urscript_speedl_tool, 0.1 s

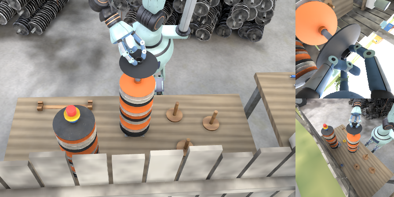R 15 821 793, 57 61 -55, 43 -79 -43, 33, tips 0 28 102, 21 8 149, -21 9 149. Base. Camera 1335, 6 80 59, 100 -7 0

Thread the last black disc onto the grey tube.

speedl(in_tool([0.006, -0.013, 0.001, 0.00, 0.00, 0.00]), a=5)
rq_move(222)
set_thumb([0.000, 0.000, 0.000])
set_index([0.000, 0.000, 0.000])
set_middle([0.000, 0.000, 0.000])
set_base([0.000, 0.000, 0.00])
